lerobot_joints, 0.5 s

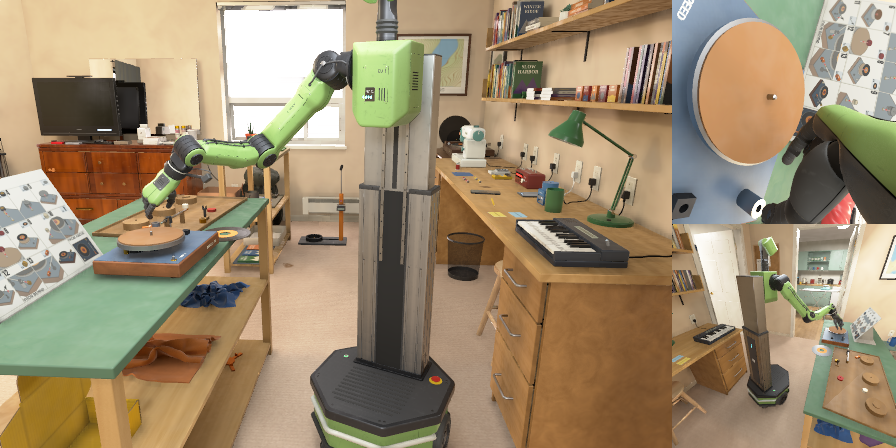R joints 17 37 82 -83 -12, 472 -540 138, -42 -57 -71, 91 -24 -34, 31, tips 15 15 124, 15 78 125, 7 43 75, -10 40 66. Torso joints 799. Base. Camera 1434 533 475, -86 -43 -27, -45 89 0
{"j1.pos": 17.1, "j2.pos": 37.0, "j3.pos": 82.2, "j4.pos": -83.5, "j5.pos": -12.0, "grip.pos": 32, "thumb_x.pos": 15.0, "thumb_y.pos": 15.2, "thumb_z.pos": 124.2, "index_x.pos": 14.9, "index_y.pos": 78.5, "index_z.pos": 125.3, "middle_x.pos": 6.6, "middle_y.pos": 43.4, "middle_z.pos": 74.5, "ring_x.pos": -9.9, "ring_y.pos": 40.1, "ring_z.pos": 66.0, "t1.pos": 798.6, "forward.pos": 0.0, "left.pos": 0.0, "turn_left.pos": 0.0}

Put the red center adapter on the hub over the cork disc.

{"j1.pos": 17.9, "j2.pos": 40.8, "j3.pos": 75.8, "j4.pos": -77.2, "j5.pos": 17.2, "grip.pos": 31, "thumb_x.pos": 15.1, "thumb_y.pos": 15.9, "thumb_z.pos": 124.2, "index_x.pos": 15.0, "index_y.pos": 77.8, "index_z.pos": 125.2, "middle_x.pos": 6.6, "middle_y.pos": 43.4, "middle_z.pos": 74.7, "ring_x.pos": -9.9, "ring_y.pos": 40.0, "ring_z.pos": 65.3, "t1.pos": 798.6, "forward.pos": 0.0, "left.pos": 0.0, "turn_left.pos": 0.0}
